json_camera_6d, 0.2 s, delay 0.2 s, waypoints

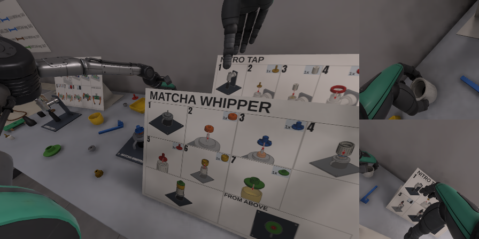R 113 -147 272, 9 76 64, 36 -62 69, 96, tips 15 -12 123, 21 106 124, 4 106 125, -13 107 122, -28 104 102. L -47 -95 645, 9 76 65, -59 57 -58, 47, tips 15 -17 124, 24 -79 125, 6 -79 125, -10 -40 63, -21 -39 57. Base. Head 22 27. Camera 1203, -9 -76 -64
{"right": {"position": [0.113, -0.147, 0.272], "rotation": [-0.928, -0.169, 0.333, 0.363, -0.623, 0.693], "gripper": 0.096, "thumb": [0.015, -0.012, 0.123], "index": [0.021, 0.106, 0.124], "middle": [0.004, 0.106, 0.125], "ring": [-0.013, 0.107, 0.122], "little": [-0.028, 0.104, 0.102]}, "left": {"position": [-0.047, -0.095, 0.645], "rotation": [0.805, 0.328, -0.494, -0.586, 0.567, -0.579], "gripper": 0.047, "thumb": [0.015, -0.017, 0.124], "index": [0.024, -0.079, 0.125], "middle": [0.006, -0.079, 0.125], "ring": [-0.010, -0.040, 0.063], "little": [-0.021, -0.039, 0.057]}, "base": [0.000, 0.000, 0.000], "head": [0.383, 0.470]}

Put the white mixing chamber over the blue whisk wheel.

{"right": {"position": [0.114, -0.147, 0.272], "rotation": [-0.928, -0.169, 0.333, 0.363, -0.624, 0.692], "gripper": 0.096, "thumb": [0.015, -0.012, 0.123], "index": [0.021, 0.106, 0.124], "middle": [0.004, 0.106, 0.125], "ring": [-0.013, 0.107, 0.122], "little": [-0.028, 0.104, 0.102]}, "left": {"position": [-0.066, -0.126, 0.578], "rotation": [0.797, 0.332, -0.504, -0.596, 0.561, -0.574], "gripper": 0.032, "thumb": [0.017, -0.044, 0.118], "index": [0.022, -0.063, 0.123], "middle": [0.006, -0.062, 0.121], "ring": [-0.010, -0.040, 0.060], "little": [-0.021, -0.040, 0.054]}, "base": [0.000, 0.000, 0.000], "head": [0.383, 0.470]}
